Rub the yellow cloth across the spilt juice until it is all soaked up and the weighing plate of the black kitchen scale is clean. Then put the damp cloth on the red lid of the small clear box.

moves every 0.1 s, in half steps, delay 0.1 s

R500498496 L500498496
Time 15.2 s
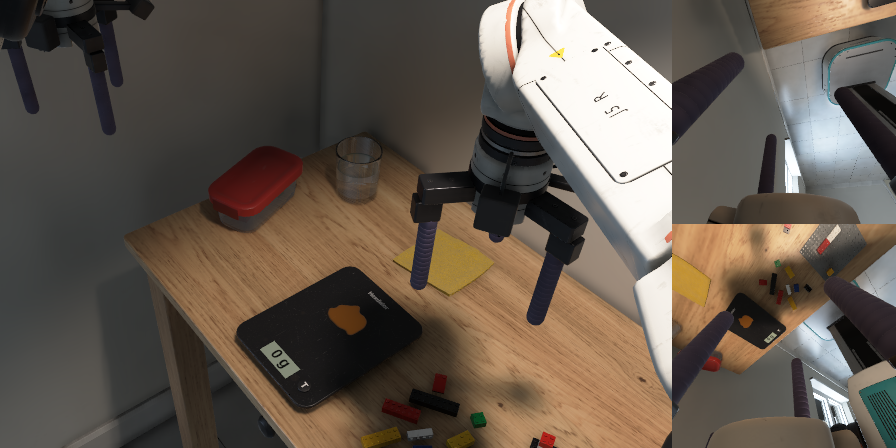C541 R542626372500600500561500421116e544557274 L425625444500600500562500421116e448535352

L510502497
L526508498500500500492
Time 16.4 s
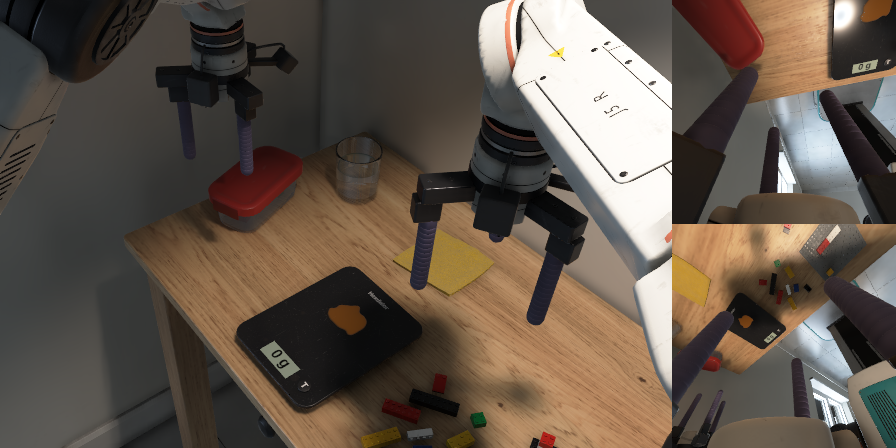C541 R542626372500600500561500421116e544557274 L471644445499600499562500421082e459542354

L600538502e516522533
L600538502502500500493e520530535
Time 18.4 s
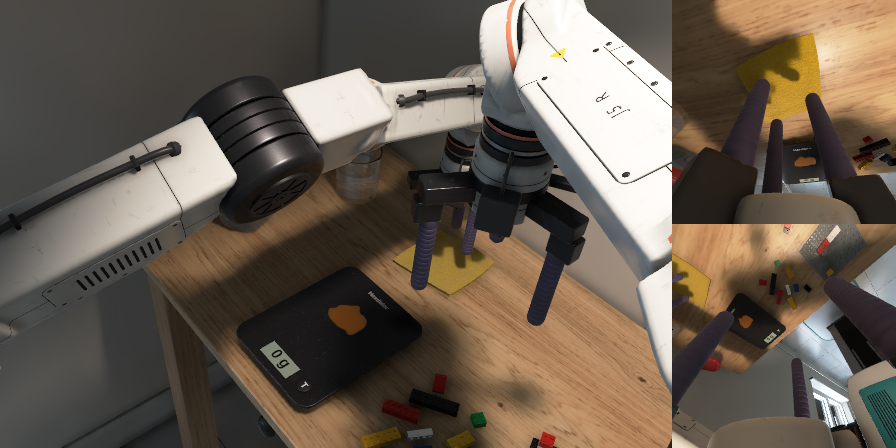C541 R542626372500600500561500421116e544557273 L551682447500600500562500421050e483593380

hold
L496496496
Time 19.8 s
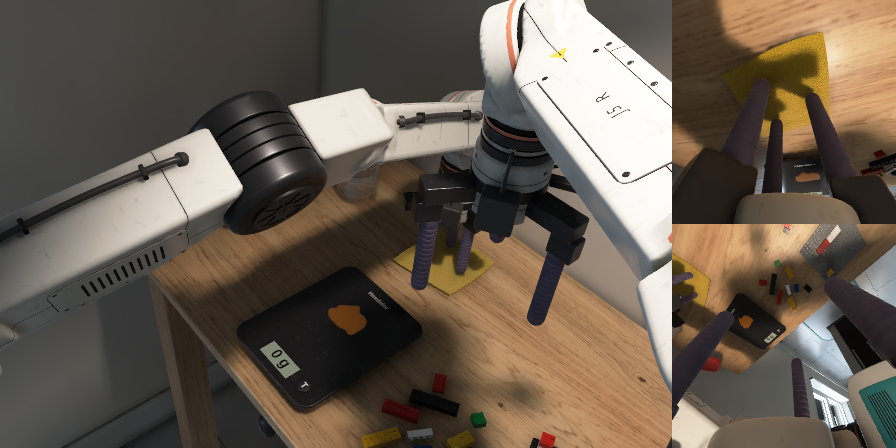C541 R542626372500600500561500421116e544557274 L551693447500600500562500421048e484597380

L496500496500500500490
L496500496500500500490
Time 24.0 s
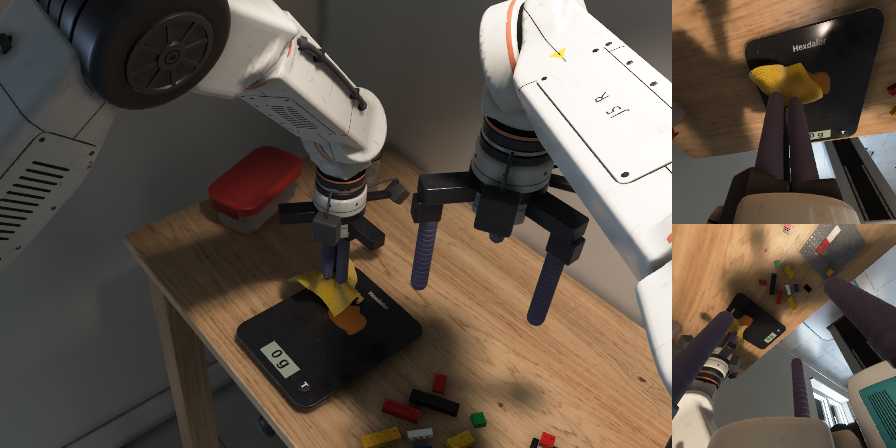C541 R542626372500600500561500421116e544557274 L507681423500600500562500421009e467551361

L495538488
L493526490
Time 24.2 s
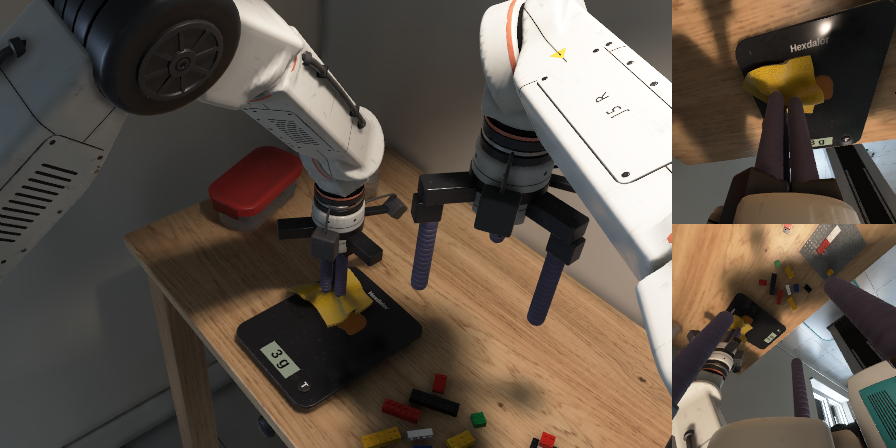C541 R542626372500600500561500421116e544557274 L506686422500600500562500421009e469553362

L495512488e510510497
L499502486
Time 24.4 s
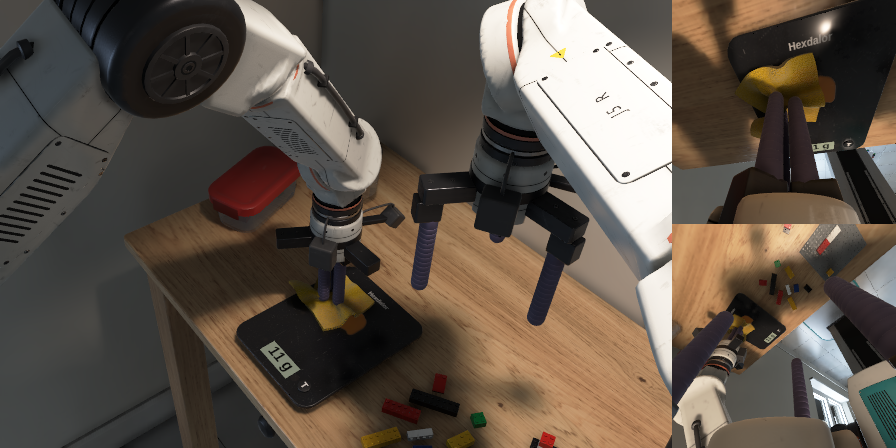C541 R542626372500600500561500421116e544557274 L506688421500600500562500421009e469553362

L507498480e502500498
L514498471e498498500
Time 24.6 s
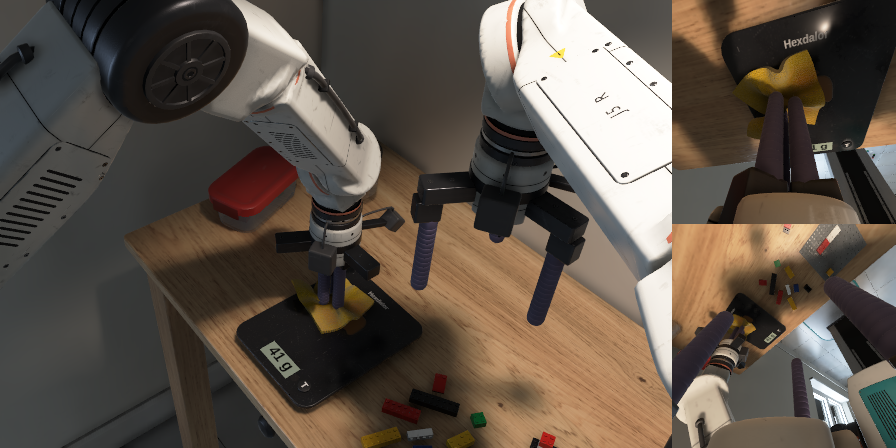C541 R542626372500600500561500421116e544557274 L506688419500600500562500421009e469553361

L522498465e501500492
L527498460e503500492
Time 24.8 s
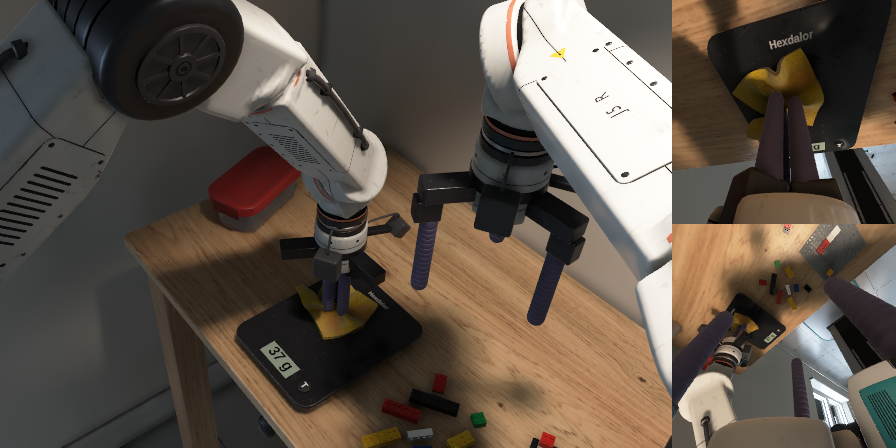C541 R542626372500600500561500421116e544557274 L509688415500600500562500421009e469552360

L531498460e504500496
L532498462e504502500
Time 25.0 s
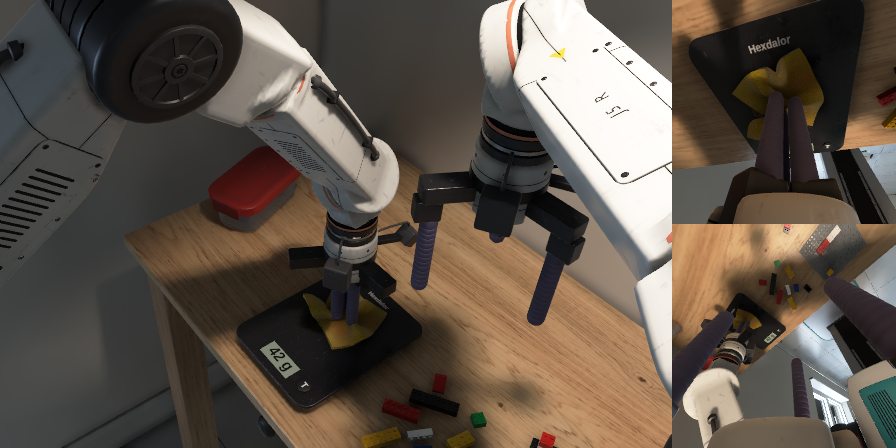C541 R542626372500600500561500421116e544557274 L512688411500600500562500421009e469552359

L528498470e504504502
L523498484e504508506
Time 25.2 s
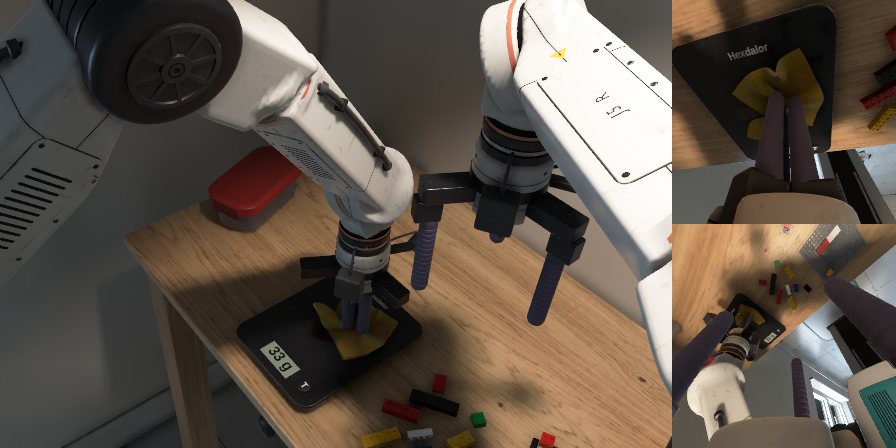C541 R542626372500600500561500421116e544557274 L515688408500600500562500421009e469552358

L515498511
L506498538
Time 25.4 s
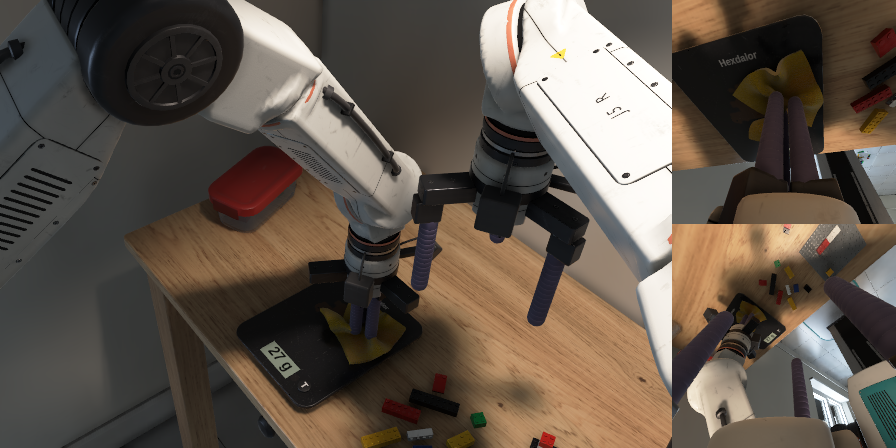C541 R542626372500600500561500421116e544557274 L518688408500600500562500421009e469553359

L490498555
L470498558
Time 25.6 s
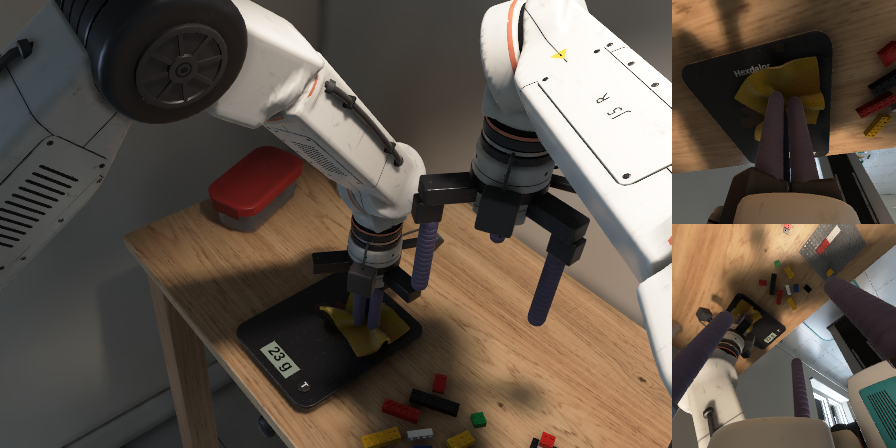C541 R542626372500600500561500421116e544557274 L518688412500600500562500421009e470554361

L453498547
L446498530
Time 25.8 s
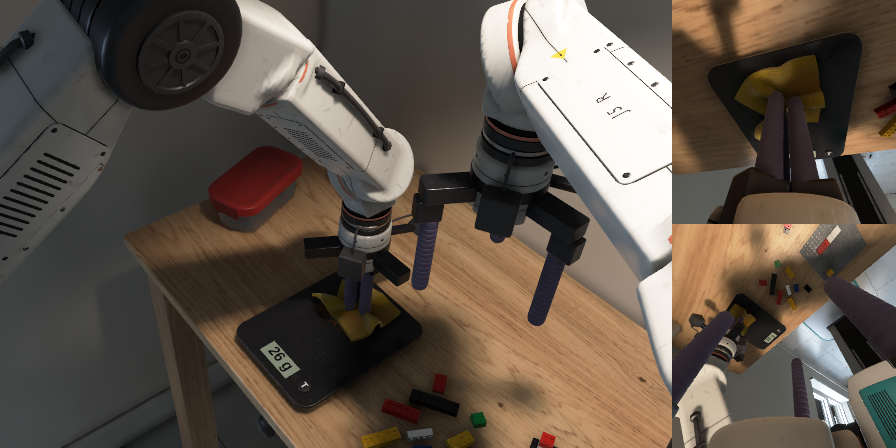C541 R542626372500600500561500421116e544557274 L512688420500600499562500421009e466553368

L452498503
L465498478
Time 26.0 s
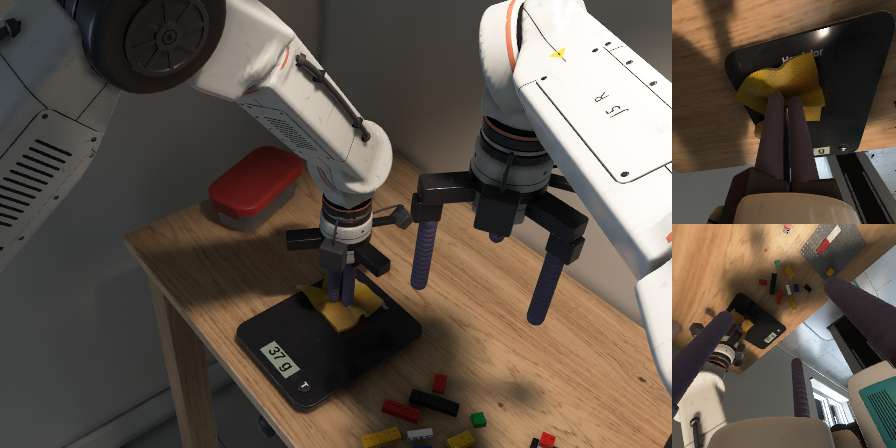C541 R542626372500600500561500421116e544557274 L507688421500600500562500421009e464552369

L487498457
L508498443
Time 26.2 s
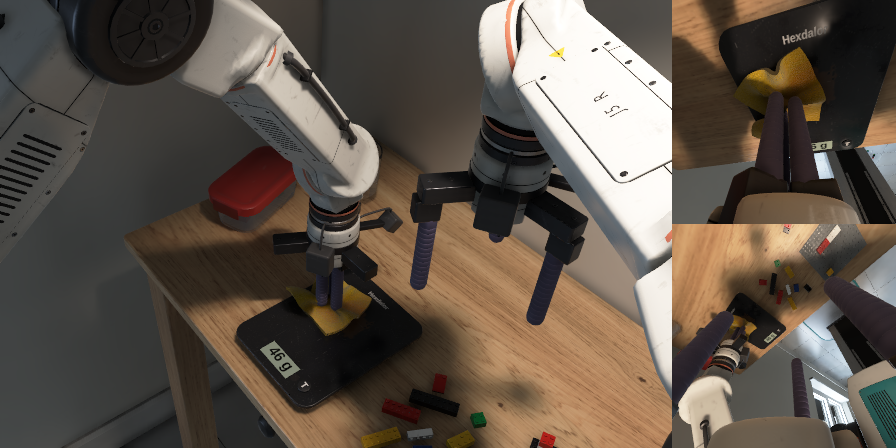C541 R542626372500600500561500421116e544557274 L505688417500600500562500421009e463550367

L528498442
L545498447
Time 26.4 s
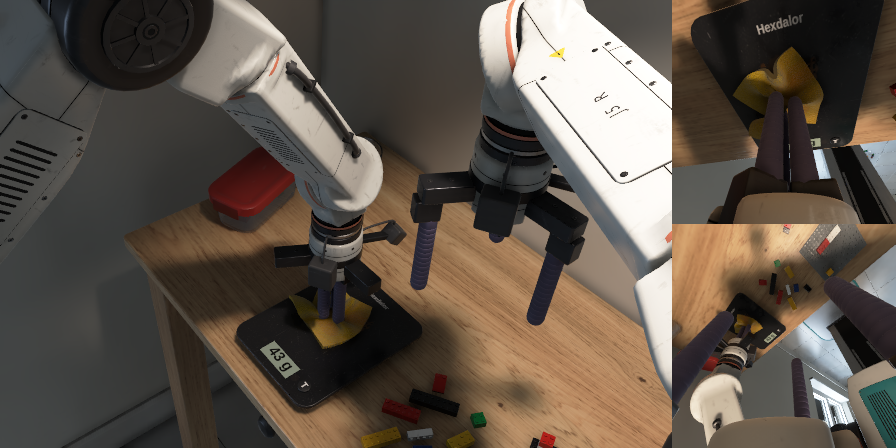C541 R542626372500600500561500421116e544557274 L508688410500600500562500421009e465549362

L550498467
L548498491
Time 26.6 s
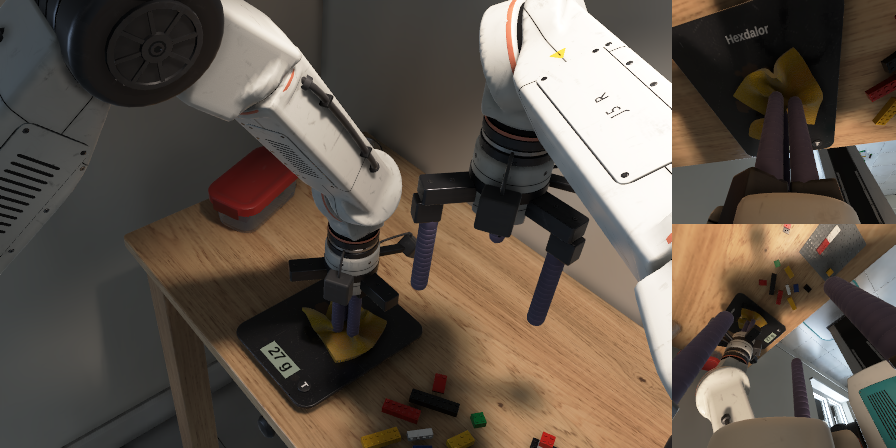C541 R542626372500600500561500421116e544557274 L514688406499600500562501421009e467550359

L531498518
L513498541
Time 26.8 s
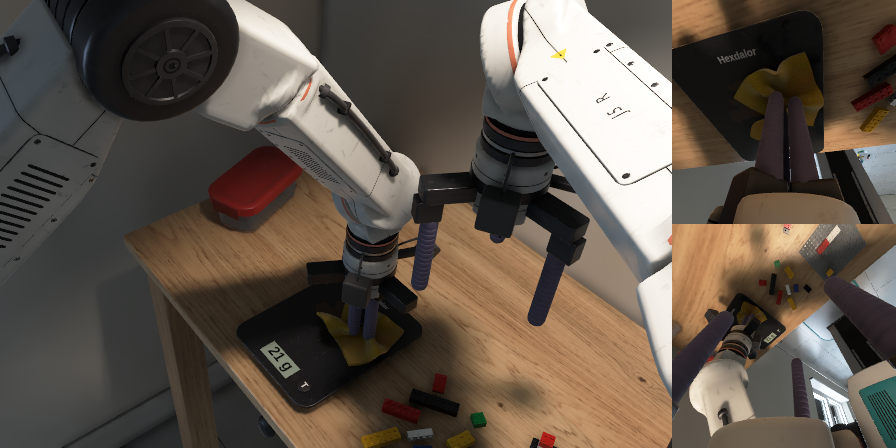C541 R542626372500600500561500421116e544557274 L518688408499600500562500421009e469553360

L490500555
L468498558e492510537
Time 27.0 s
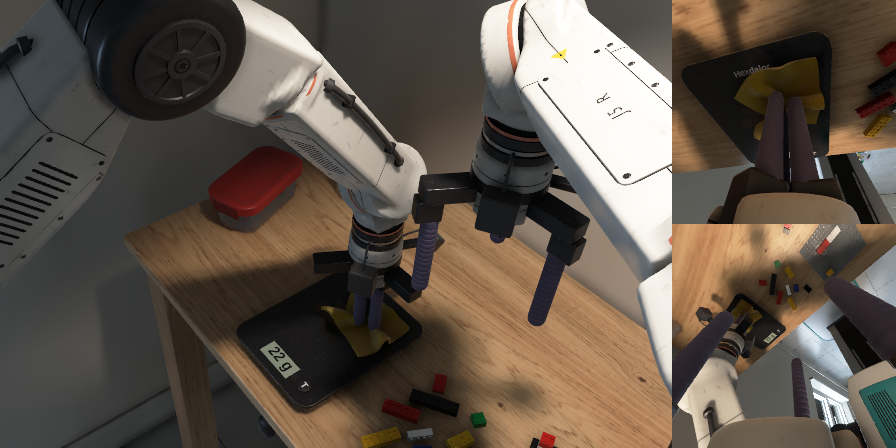C541 R542626372500600500561500421116e544557274 L517688414499600500562500421009e468554364

L453498547
L448498529
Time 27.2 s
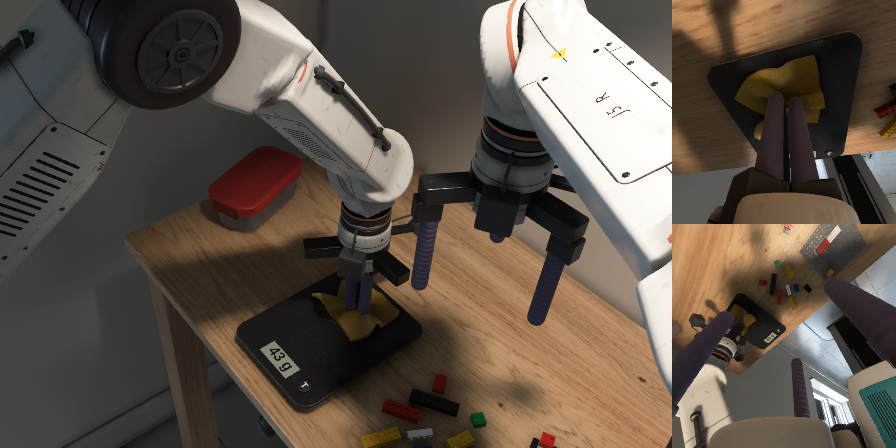C541 R542626372500600500561500421116e544557274 L512688420500600499562500421009e467554368

L452496503
L463498480
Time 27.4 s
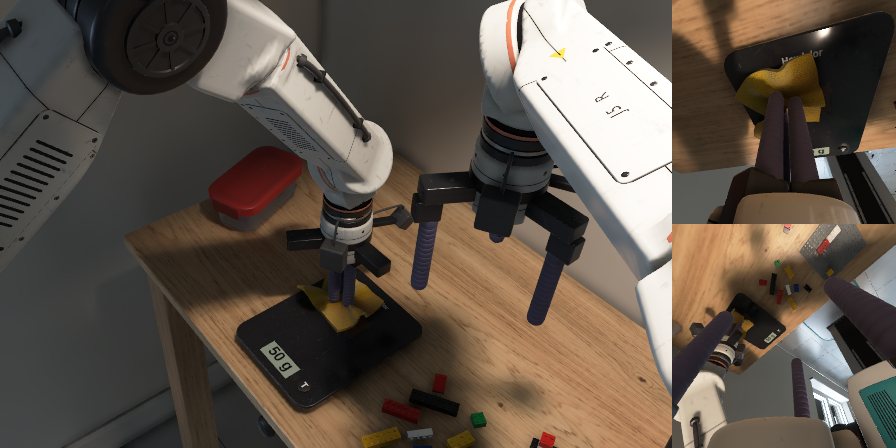C541 R542626372500600500561500421116e544557274 L507688421500600500562500421009e464552369

L485498457
L508498443
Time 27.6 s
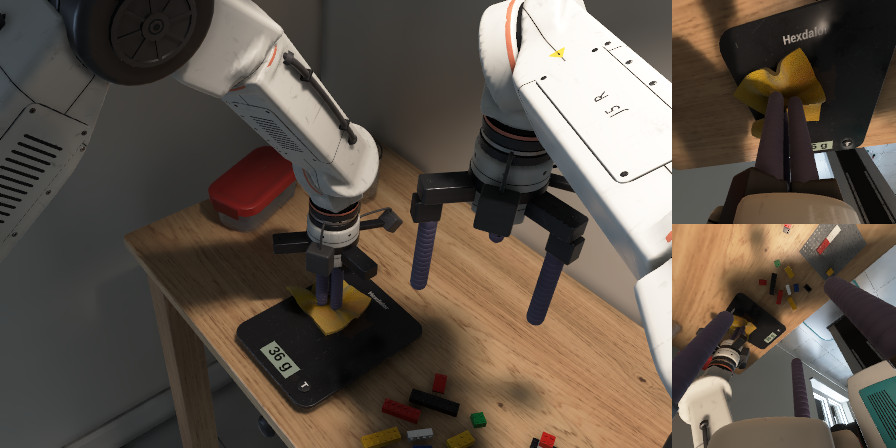C541 R542626372500600500561500421116e544557274 L505688417500600500562500421009e463550367

L530498442
L545498447
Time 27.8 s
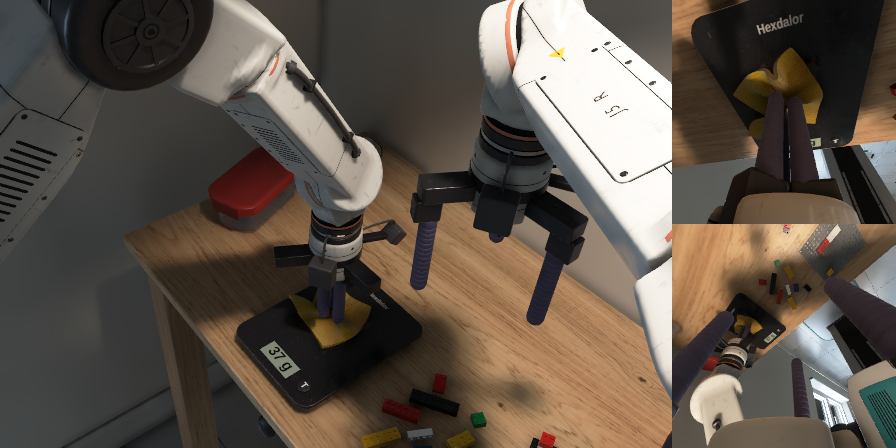C541 R542626372500600500561500421116e544557274 L508688410500600500562500421009e465549362

L550498467
L548498491
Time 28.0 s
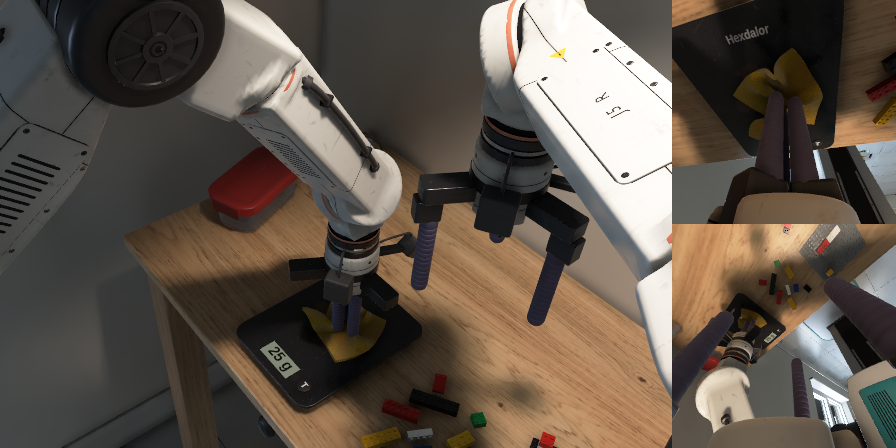C541 R542626372500600500561500421116e544557274 L514688406500600500562501421009e467550359

L531500518
L513498539
